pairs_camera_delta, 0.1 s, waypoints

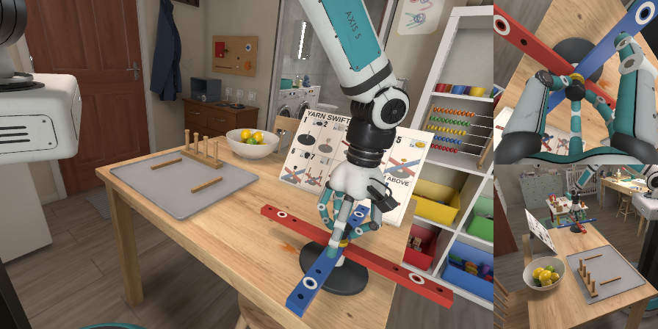R 206 131 508, -8 91 40, -62 -36 70, 29, tips 0 -23 146, 89 -29 145, 13 18 146, -13 18 146, -89 -29 145. Base. Camera 1175, 8 -91 -40

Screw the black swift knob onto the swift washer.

position x=+0 y=+1 z=+0 rotation rx=-1.1 ry=+13.4 rz=+6.0 grip=-14 thumb thumb_x=+0 thumb_y=+14 thumb_z=-8 index index_x=+0 index_y=+0 index_z=+0 middle middle_x=-7 middle_y=-9 middle_z=-6 ring ring_x=+6 ring_y=-11 ring_z=-6 little little_x=+0 little_y=+0 little_z=+0 | base forward=+0 left=+0 turn_left=+0.0
